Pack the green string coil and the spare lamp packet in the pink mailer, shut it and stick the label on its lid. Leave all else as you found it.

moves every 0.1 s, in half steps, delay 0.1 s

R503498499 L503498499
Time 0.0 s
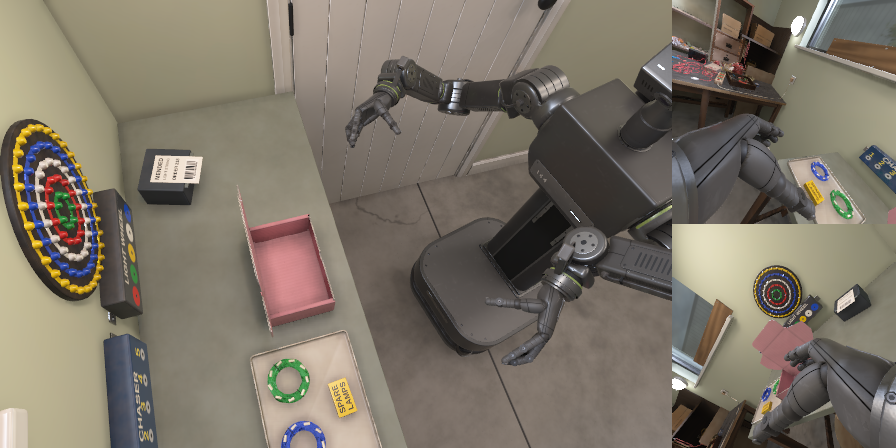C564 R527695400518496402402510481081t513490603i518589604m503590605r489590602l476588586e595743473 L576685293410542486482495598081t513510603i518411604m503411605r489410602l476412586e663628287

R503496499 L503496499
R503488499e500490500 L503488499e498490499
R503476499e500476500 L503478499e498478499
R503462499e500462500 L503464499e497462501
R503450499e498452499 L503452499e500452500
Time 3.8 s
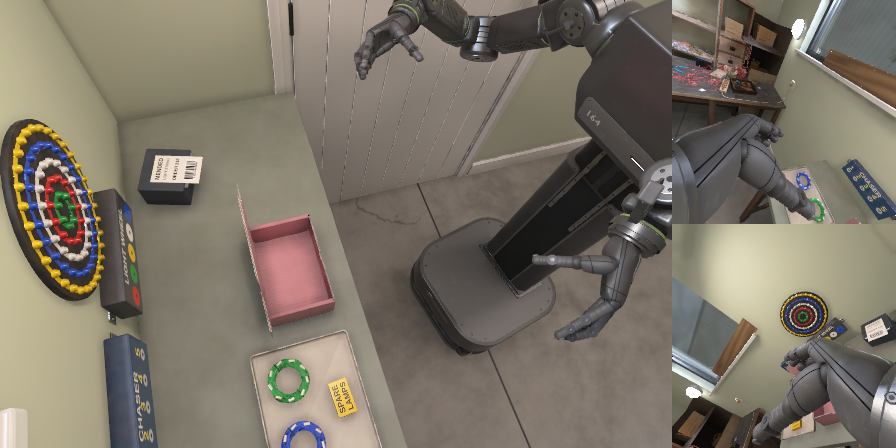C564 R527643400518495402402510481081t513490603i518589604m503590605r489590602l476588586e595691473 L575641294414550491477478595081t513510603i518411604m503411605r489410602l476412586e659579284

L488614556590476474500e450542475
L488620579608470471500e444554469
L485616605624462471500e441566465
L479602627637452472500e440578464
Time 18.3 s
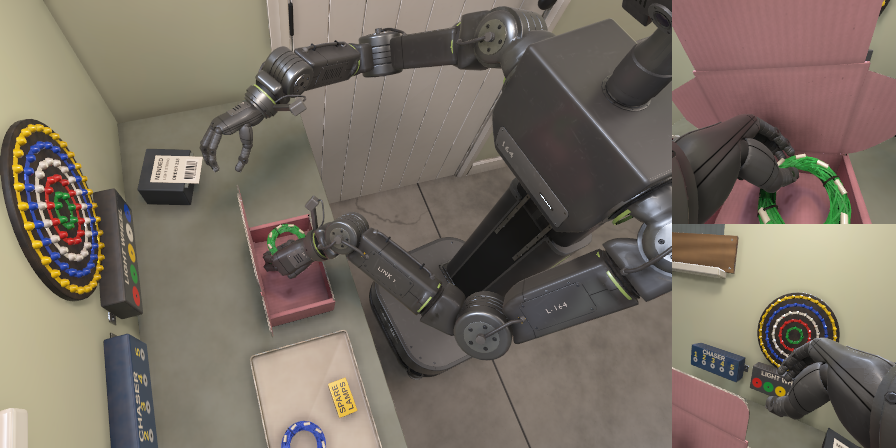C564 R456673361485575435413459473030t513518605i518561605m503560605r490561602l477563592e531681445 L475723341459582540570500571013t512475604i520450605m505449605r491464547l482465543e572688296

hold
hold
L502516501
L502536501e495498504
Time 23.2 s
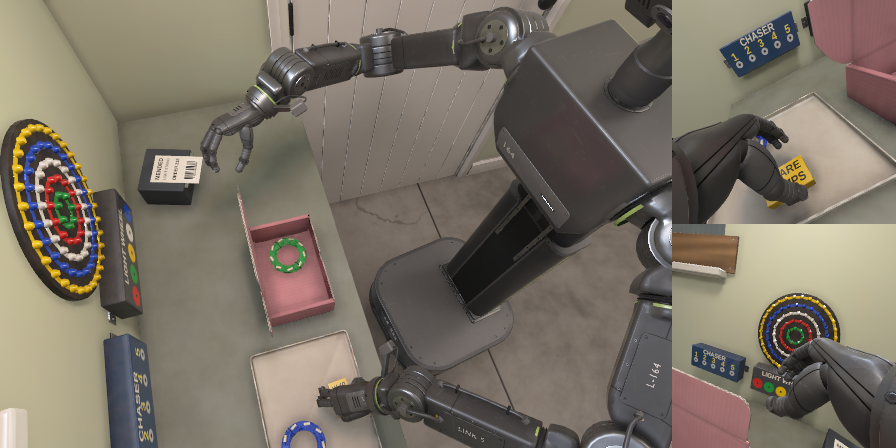C564 R456672360485575435413459473030t513518605i518561605m503560605r490561602l477563592e531681445 L512739273490596526594500535058t512496605i520425606m505426605r492466556l482467550e602663245

L503504502
hold
hold
L502516501
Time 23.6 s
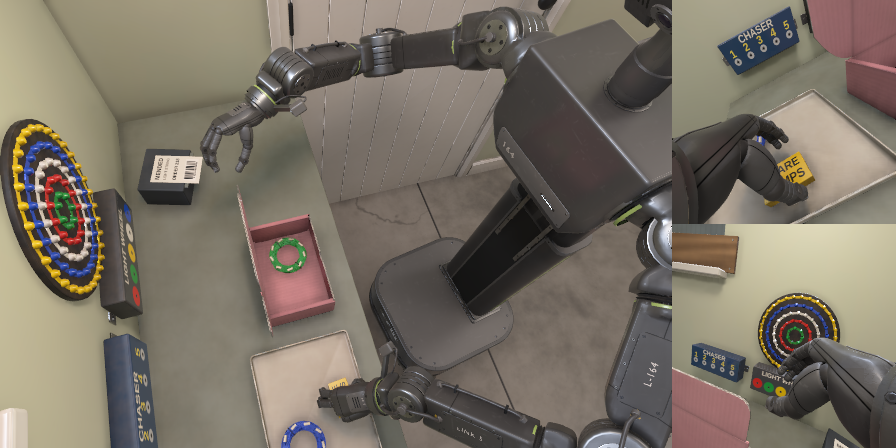C564 R456672361485575435413459473030t513518605i518561605m503560605r490561602l477563592e531681445 L513739273490596526593500536058t512496605i520425606m505426605r492466556l482467550e602664245

L502534501
L503542499
L503538499
L503524499
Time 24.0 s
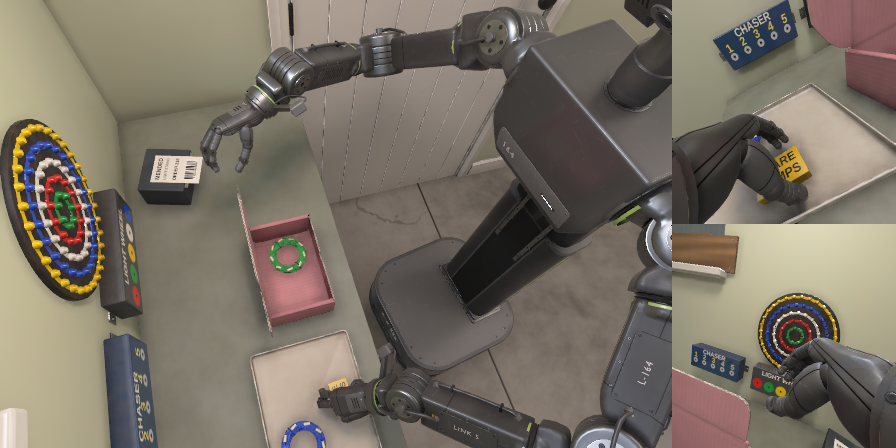C564 R456672361485575435413459473030t513518605i518561605m503560605r490561602l477563592e531681445 L513745273490596526593500535058t512496605i520425606m505426605r492466556l482467550e601667247

hold
hold
Lt500498500i500501500m500503500
L502500501t500492500i500507500m500508500
Lt500488500i500511500m500512500
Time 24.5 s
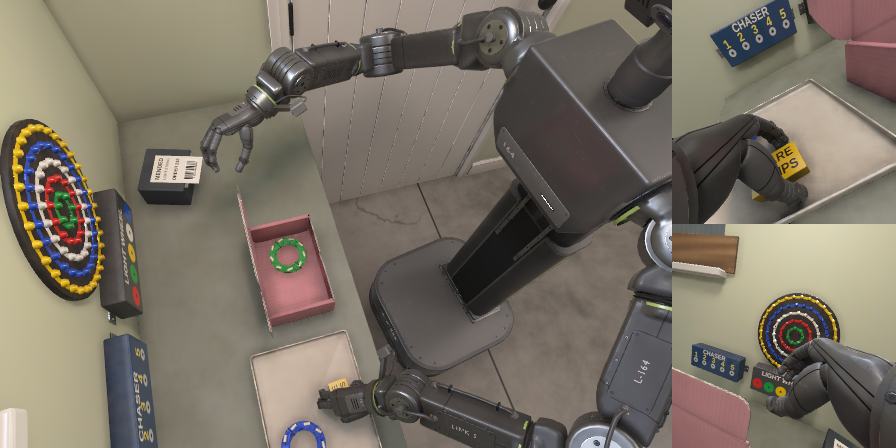C564 R456672361485575435413459473030t513518605i518561605m503560605r490561602l477563592e531681445 L513747273490596526593500536056t512495605i520426606m506427605r492466556l482467550e601668248

Lt500489500i500511500m500512500
Lt500491500m500505500
Lt500502500i500506500m499500500
Lt501497499i500502499m500502499
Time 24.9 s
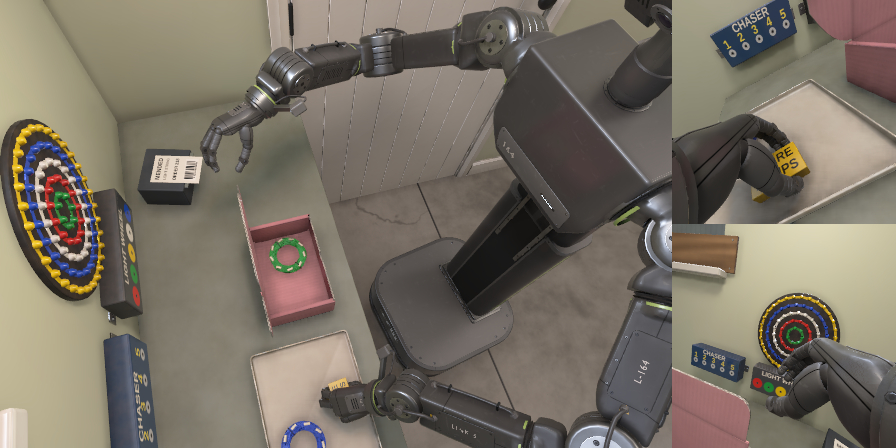C564 R456672361485575435413459473030t513518605i518561605m503560605r490561602l477563592e531681445 L513747273490596526593500536037t512486605i520436606m506436605r492466556l482467550e601668248

Lt501492499i499504499m500505499r500500498l501500498
Lt501487498i499504499m500506499
Lr500500497
Lt501487498i499507499m499507499l501500498
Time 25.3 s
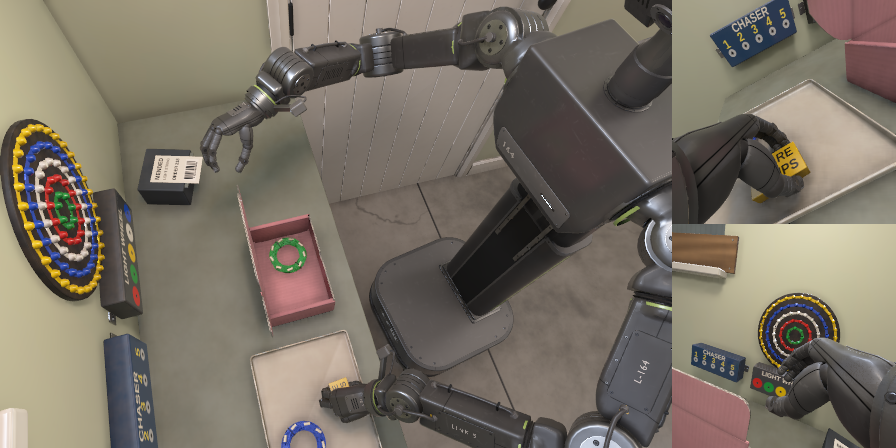C564 R456672361485575435413459473030t513518605i518561605m503560605r490561602l477563592e531681445 L513747273490596526593500536036t513485605i520437605m506437605r492466554l482467548e601668248

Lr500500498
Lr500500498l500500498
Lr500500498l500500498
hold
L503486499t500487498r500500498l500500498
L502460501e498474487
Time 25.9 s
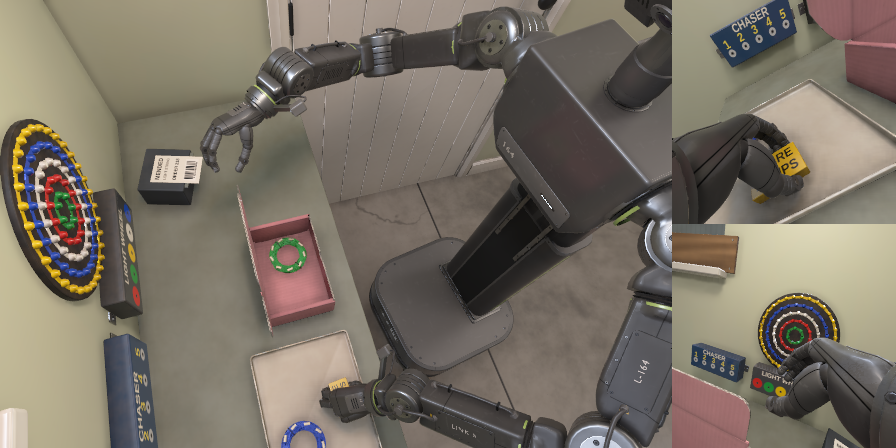C564 R456672361485575435413459473030t513518605i518561605m503560605r490561602l477563592e531681445 L513746273490596526593500536035t513485605i520437605m505438605r492466550l482467545e601668248

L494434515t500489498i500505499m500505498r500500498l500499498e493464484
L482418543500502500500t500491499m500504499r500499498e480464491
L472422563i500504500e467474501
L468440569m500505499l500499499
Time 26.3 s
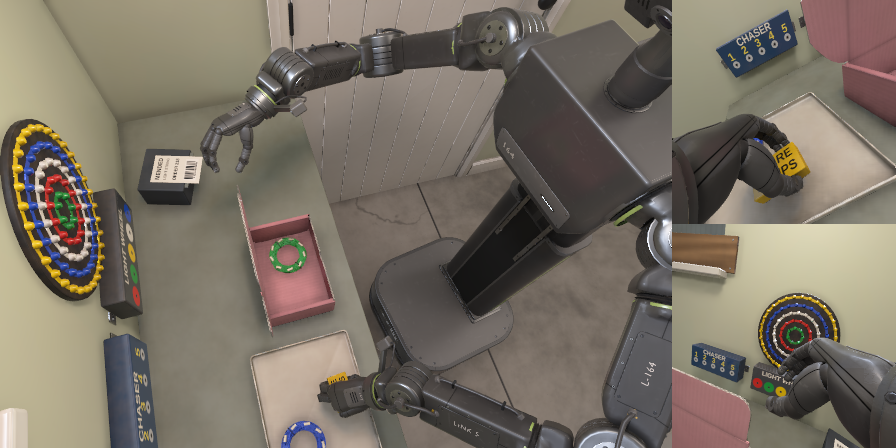C564 R456672360485575435413459473030t513518605i518561605m503560605r490561602l477563592e531681445 L510735278490596526594501535036t512486605i520437605m505437605r492465548l482466543e599663246

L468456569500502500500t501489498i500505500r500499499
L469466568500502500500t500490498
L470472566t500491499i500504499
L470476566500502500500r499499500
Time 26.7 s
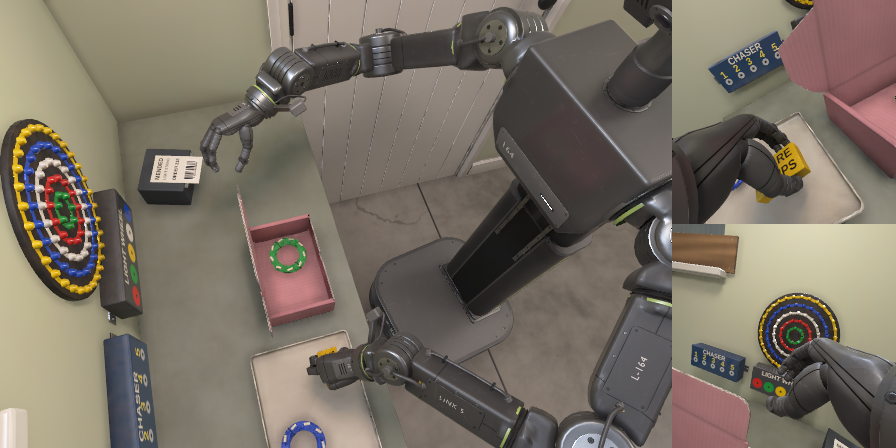C564 R456672361485575435413459473030t513518605i518561605m503560605r490561602l477563592e531681445 L504729289490596526594500534036t512485604i520437606m505437605r492465547l482465543e593663249

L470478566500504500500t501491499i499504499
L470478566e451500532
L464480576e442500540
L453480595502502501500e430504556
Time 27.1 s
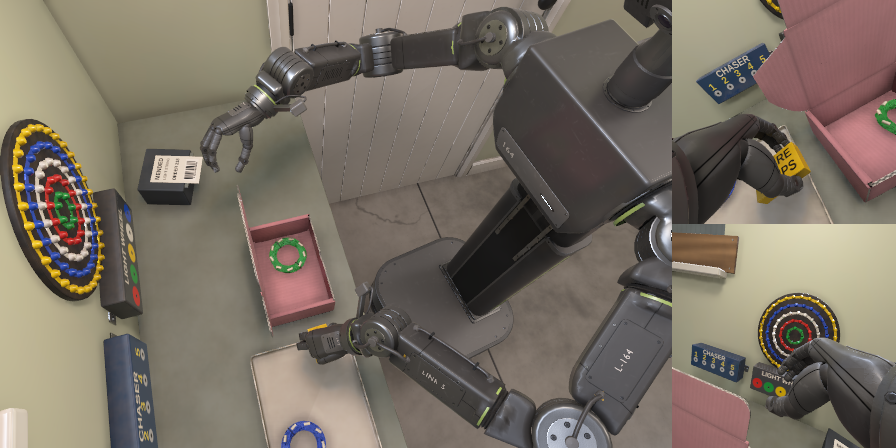C564 R456672361485575435413459473030t513518605i518561605m503560605r490561602l477563592e531681445 L499726300491596526594500533036t512486605i520437605m505437605r491464547l482465543e585663254

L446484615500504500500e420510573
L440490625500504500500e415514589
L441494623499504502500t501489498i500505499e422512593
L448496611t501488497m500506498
